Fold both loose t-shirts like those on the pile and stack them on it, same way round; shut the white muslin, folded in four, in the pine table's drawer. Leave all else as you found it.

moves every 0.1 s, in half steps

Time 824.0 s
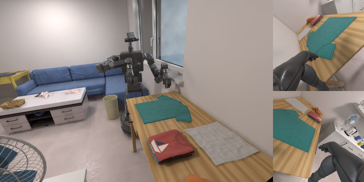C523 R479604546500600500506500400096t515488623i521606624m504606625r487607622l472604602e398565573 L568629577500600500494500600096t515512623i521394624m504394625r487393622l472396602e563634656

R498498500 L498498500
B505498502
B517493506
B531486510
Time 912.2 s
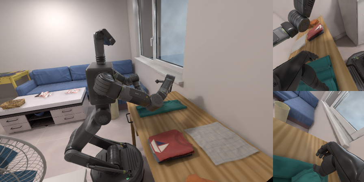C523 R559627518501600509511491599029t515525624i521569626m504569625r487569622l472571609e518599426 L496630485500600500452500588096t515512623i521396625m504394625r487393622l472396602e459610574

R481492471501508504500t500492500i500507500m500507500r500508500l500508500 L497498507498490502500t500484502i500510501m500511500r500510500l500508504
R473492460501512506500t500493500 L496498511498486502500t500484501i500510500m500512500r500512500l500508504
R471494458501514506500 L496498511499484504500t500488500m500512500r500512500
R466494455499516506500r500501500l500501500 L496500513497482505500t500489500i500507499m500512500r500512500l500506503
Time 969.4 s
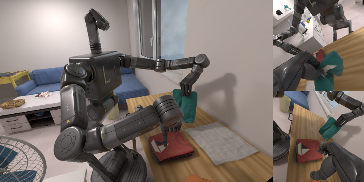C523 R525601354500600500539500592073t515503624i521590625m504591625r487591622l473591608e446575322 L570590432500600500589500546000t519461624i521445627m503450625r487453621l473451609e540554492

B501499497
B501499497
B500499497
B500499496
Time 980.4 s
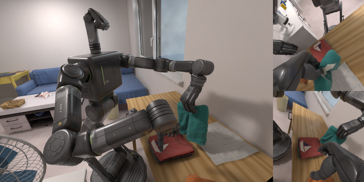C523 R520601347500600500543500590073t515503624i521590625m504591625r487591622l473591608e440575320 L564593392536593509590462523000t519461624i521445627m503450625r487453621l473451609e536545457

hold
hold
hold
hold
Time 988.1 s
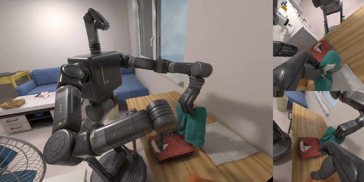C523 R520601347500600500543500590073t515503624i521590625m504591625r487591622l473591608e440575320 L561595391535593508591464522000t519461624i521445627m503450625r487453621l473451609e536547458

L471520497
L467518495500500502500
L463518494
L458518493
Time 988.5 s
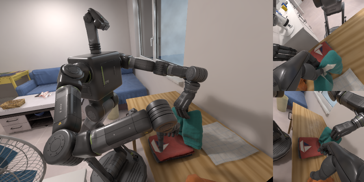C523 R520601347500600500543500590073t515503624i521590625m504591625r487591622l473591608e440575320 L554600389534594509591465523000t519461624i521445627m503450625r487453621l473451609e536551458

L454516493
L454514493
L454516493
L454518491e496512501
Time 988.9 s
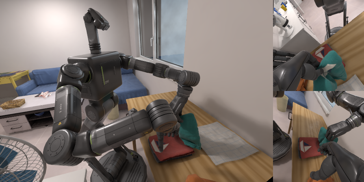C523 R520601347500600500543500590073t515503624i521590625m504591625r487591622l473591608e440575320 L545603387534594509591465523000t519461624i521445627m503450625r487453621l473451609e535555459

L456520491
L460520492
L463520494
L465522496500500498500
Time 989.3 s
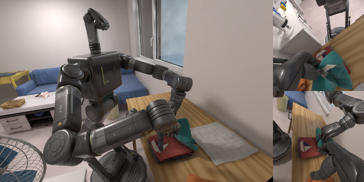C523 R520601347500600500543500590073t515503624i521590625m504591625r487591622l473591608e440575320 L537608385534594509591465523000t519461624i521445627m503450625r487453621l473451609e534558459

L467522495499500496500
L471520495499500496500
L475518496
L479514497500500498500
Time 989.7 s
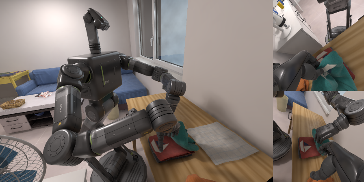C523 R520601347500600500543500590073t515503624i521590625m504591625r487591622l473591608e440575320 L532613384536593509590463523000t519461624i521445627m503450625r487453621l473451609e533561458

L486508500
hold
hold
hold
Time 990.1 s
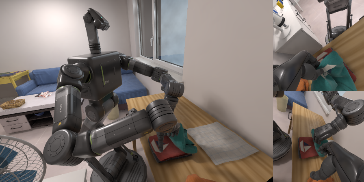C523 R520601347500600500543500590073t515503624i521590625m504591625r487591622l473591608e440575320 L531614383536593509590463523000t519461624i521445627m503450625r487453621l473451609e533562458

hold
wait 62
L498498502
L492504501502500498500
L484512501
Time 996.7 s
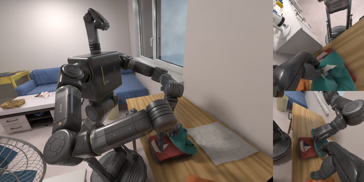C523 R520601347500600500543500590073t515503624i521590625m504591625r487591622l473591608e440575320 L530614383537592509590462523000t519461624i521445627m503450625r487453621l473451609e533562457

L475518498
L473522498500500498500
L471524499
L471528499501502496500
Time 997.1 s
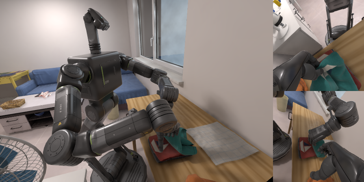C523 R520601347500600500543500590073t515503624i521590625m504591625r487591622l473591608e440575320 L525619382538592510589461523000t519461624i521445627m503450625r487453621l473451609e531565457

L469530497
L471532499499500496500
L476534500499500496500
L478534500
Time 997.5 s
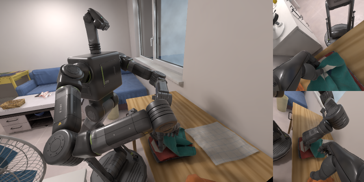C523 R520601347500600500543500590073t515503624i521590625m504591625r487591622l473591608e440575320 L520626382541591510588458522000t519461624i521445627m503450625r487453621l473451609e529568455

L480534499502500498500
L482530499
L484526501499500496500e493506493
L488522502
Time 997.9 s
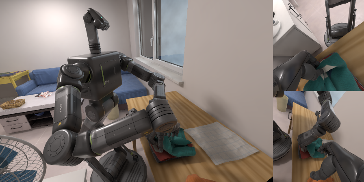C523 R520601347500600500543500590073t515503624i521590625m504591625r487591622l473591608e440575320 L516633381542590510587456522000t519461624i521445627m503450625r487453621l473451609e527571454

L494512501500500498500
L496504503
hold
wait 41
L496498501
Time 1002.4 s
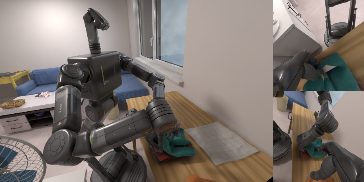C523 R520601347500600500543500590073t515503624i521590625m504591625r487591622l473591608e440575320 L516634381543590511587456522000t519461624i521445627m503450625r487453621l473451609e526572454

L494500499500500502500t499476489i499518493m501504497r500496501l498496501
L489500498t497496497i500500499m501490500r499486502l497487501
L489500498498500502500t496515500i499485499m501481501r500477501l499475501
L488500498498500502500t496521500i498482499m500478500r500474501l501476500
